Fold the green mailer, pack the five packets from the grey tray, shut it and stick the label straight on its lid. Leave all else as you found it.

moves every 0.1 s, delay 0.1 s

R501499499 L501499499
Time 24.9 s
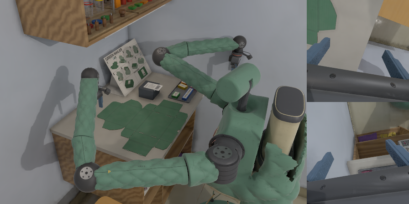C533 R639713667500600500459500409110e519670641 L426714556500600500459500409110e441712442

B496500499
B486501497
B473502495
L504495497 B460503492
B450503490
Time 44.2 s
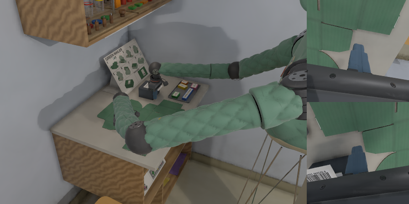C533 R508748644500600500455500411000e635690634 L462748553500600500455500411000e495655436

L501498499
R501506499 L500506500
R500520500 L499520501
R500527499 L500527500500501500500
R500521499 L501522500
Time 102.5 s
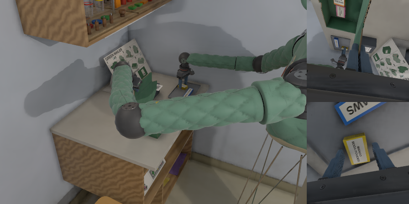C533 R559755695500600499434499425058e677686647 L481694581527582551411500546002e489631428

hold
R501498499501500500478
hold
hold
hold
hold
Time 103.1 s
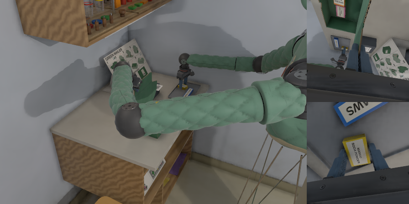C533 R559755695500600500434500425041e677686647 L481694581527582551411500546002e489631428

hold
R500498498500500500492
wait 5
R501497500
hold
hold
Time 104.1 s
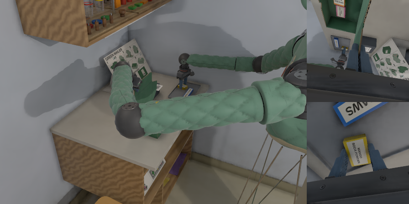C533 R559755694500600500434500425041e677686647 L481694581527582551411500546002e489631428

hold
R499476495500501500500
R496456488500505501500
R490456471499517502500e495499500
R484473454499529504500
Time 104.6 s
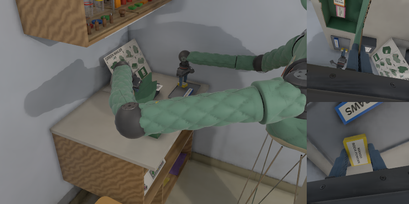C533 R558747693499600500432500426041e678685648 L481694581527582551411500546002e489631428

R479484444499535504500
R478487440499537505500
R477487439498538505500
R477488440499537505500
R477487441499536505500
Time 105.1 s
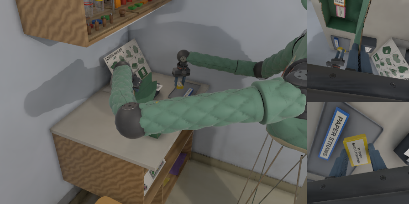C533 R549738669492600501405493471041e677695640 L481694581527582551411500546002e489631428

R477488439499537505500
R478489441499536505500
R476491440499533505500e467529462
R474493441500521503500e464520468
R473495442e462513473
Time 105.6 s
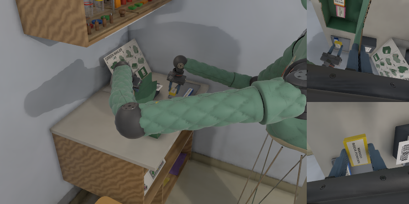C533 R537732639485599506408484535041e666712622 L481694581527582551411500546002e489631428

R472497442e461510474
R471499441e461509473
R473504445e463508474
R477511453499500498500e467507475
R486528470495500492500e471504478
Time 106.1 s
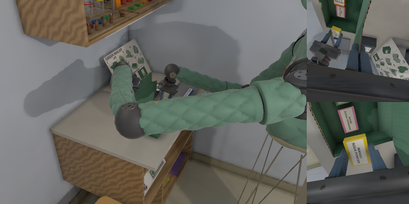C533 R521732607485599508413483546041e649718609 L481694581527582551411500546002e489631428

R493542484492500487500e473501482
R499541495494500489500
R501527499497500495500
R502512501
hold
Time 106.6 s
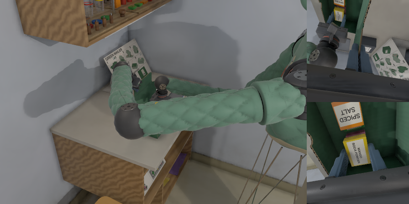C533 R516749598500600500412500547041e641720601 L481694580527582551411500546002e489631428

hold
hold
hold
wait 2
R501499501
hold
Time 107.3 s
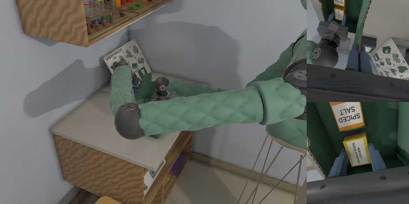C533 R516750598500600500412500547041e641720601 L481694580527582551411500546002e489631428

hold
hold
R501498500500500500512
hold
hold
hold
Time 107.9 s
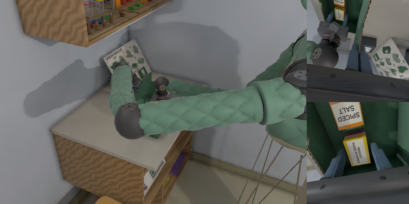C533 R516750599500600500412500547053e641720601 L481694580527582551411500546002e489631428

R501485500502500503500
R501461500505500509500
R507451507506500512500
R516460519505500510500e517494520
R526476533503500506500e525493525
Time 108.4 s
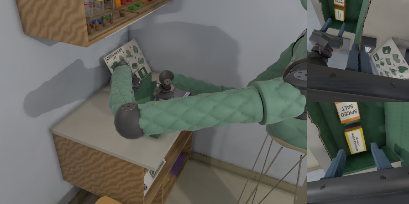C533 R518736601488599506412487546053e644720603 L481694580527582551411500546002e489631428

R533489544e530492525
R537500550500500500495e533492523
R537505551499500498500e531490522
R536508551498499496500e527489521
R535509551498499496500e524488520
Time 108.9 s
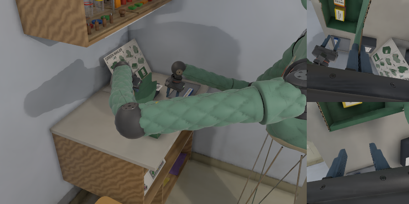C533 R533733621486599507413484546048e662716616 L481694580527582551411500546002e489631428

R535510550498500496500e523488519
R535511550498500495500e521487519
R535511550498499495500
R535511551498499495500
R535511550498500495500
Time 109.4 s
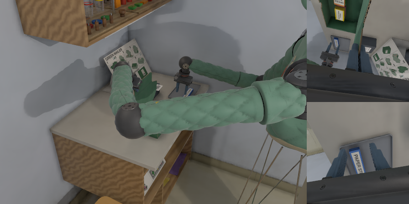C533 R553740651494600502411494545048e678710626 L481694581527582551411500546002e489631428

R534510550498500496500
R527508539499500497500
R515503520500500498500
hold
hold
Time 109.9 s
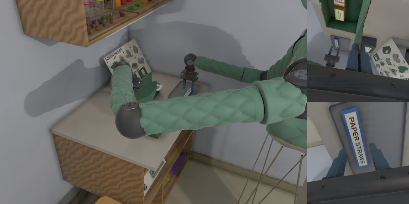C533 R566745669500600499411500545048e686704631 L481694581527582551411500546002e489631428

hold
hold
R500498498
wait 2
R500498498
hold
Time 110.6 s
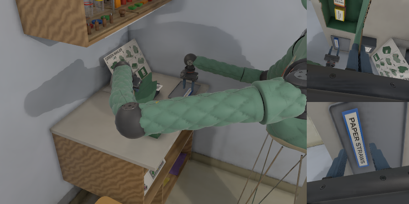C533 R565745669500600500411500545048e686704631 L481694581527582551411500546002e489631428

hold
R501509499
R501519499500501500500e494503497
R502524499
R501521500
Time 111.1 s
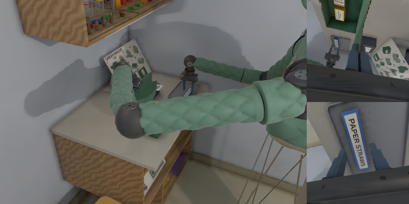C533 R565749669500600500411500545048e686705631 L481694581527582551411500546002e489631428

R501512499
R500503498
hold
R500498499500500500478
hold
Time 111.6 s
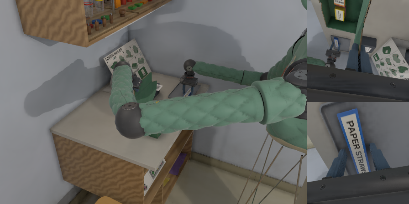C533 R566755669500600500411500546048e686706630 L481694581527582551411500546002e489631428

hold
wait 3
R501498499500500500493
R501498499500500500504
hold
hold
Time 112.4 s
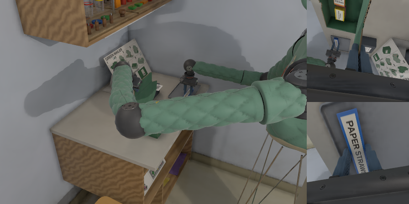C533 R566755669500600499411501546031e686706630 L481694581527582551411500546002e489631428

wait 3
R498475495
R494455489501500501500
R483454474502500503500
R474471458502500505500
R467480448503500506500e474513487
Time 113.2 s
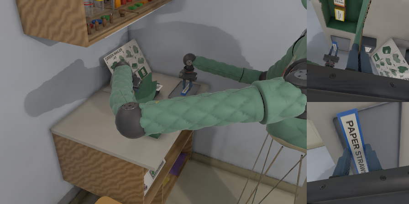C533 R561741662498600501411497546031e685705631 L481694581527582551411500546002e489631428

R465481446503500506500e472513485
R465482446503500506500e470513483
R466484447503501506500e468514481
R466487446502501505500e465513480
R465489445501500504500
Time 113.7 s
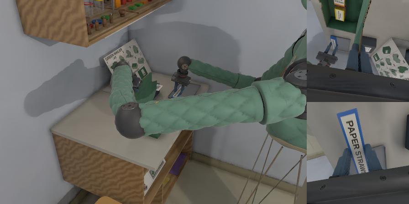C533 R545733638488599506412486546031e673712623 L481694581527582551411500546002e489631428

R465492446
R465495445
R464496444e453507475
R464497445e454505475
R464496446e454503474
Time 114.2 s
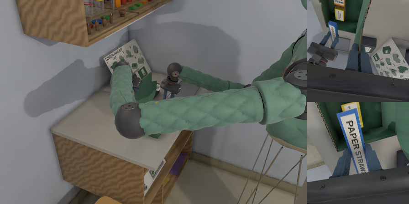C533 R524730607485599507413483546031e654718611 L481694581527582551411500546002e489631428

R467500448500500499500e456502472
R477518462497500493500e461501474
R489537480493500487500e470500479
R497538494493500489500e481500487
R500526499496500494500
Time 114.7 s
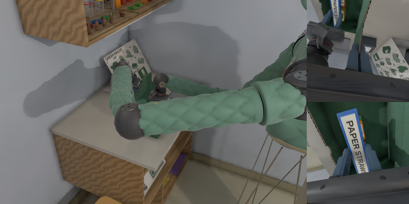C533 R511740589497600502412497547031e636719599 L481694580527581552411500546002e489631428

R502512501
hold
R502499500
hold
hold
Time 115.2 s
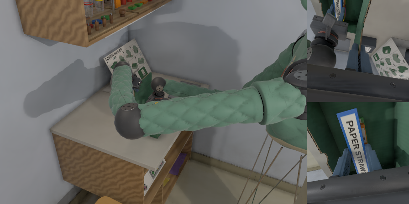C533 R511745589500600500411500546031e634720597 L481694580527582551411500546002e489631428

hold
R501499500500500500512
hold
hold
hold
R503490501501500503500
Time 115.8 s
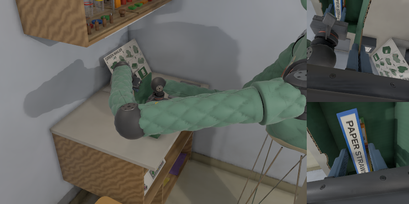C533 R511745589500600500411500546043e634720597 L481694580527582551411500546002e489631428

R506474502504500508500
R513468503505500510500
R522474503504500508500
R532485504502500504500e526503511
R538493505e529503511
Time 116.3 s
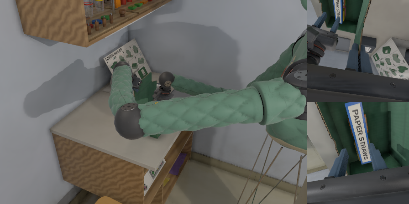C533 R518734590488599506412487546043e641721600 L481694580527582551411500546002e489631428

R535502505499500499500
R525512504498500496500
R514520503497500492500
R506526502495500490500
R502523501496500492500
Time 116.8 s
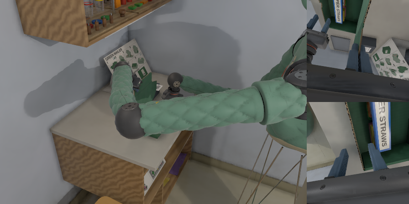C533 R530740592495600503412494546043e653723602 L481694580526582551411500546002e489631428

R501511501498500496500
hold
hold
R501498499500500500460
R501499499500500500460
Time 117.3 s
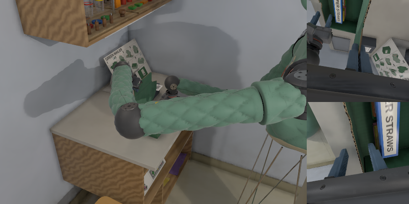C533 R531744592500600500411500546043e652723601 L481694580526582551411500546002e489631428

R501499500500500500460
R501499500500500500463
hold
hold
hold
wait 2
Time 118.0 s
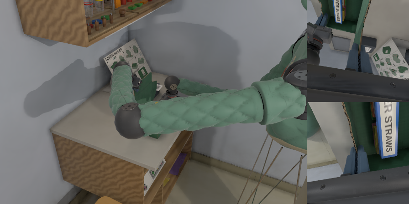C533 R530744592500600500411501546002e652723601 L481694580527582551411500546002e489631428

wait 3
R501499501
hold
hold
R502499500
hold
L501499500500500501500
L500500500504500509500
L499500500509500518500
L498502500512500525500
L496504501514500529500e500497488
L496505502514500529500e500498491
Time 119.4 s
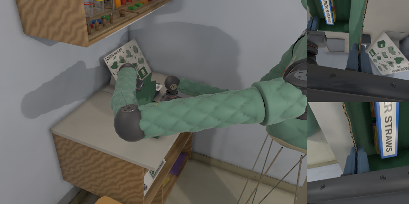C533 R531744592500600500411500546002e652723601 L480694581510580560414477545002e489630423

Re495497502 L496506502514500527500
L497507502513500525500
L497508502512500524500
L497509503512501524500
L496510503513501524500
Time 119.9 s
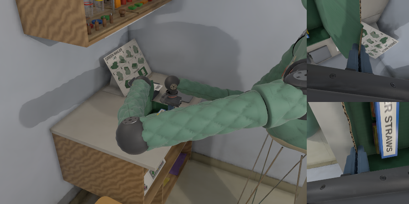C533 R531744592500600499411500546002e652723602 L478697582477560577435432534002e491639415

L496510504512500523500
L496510504512500522500
L496511504511500522500
L496511503511500521500
L495510503510500520500
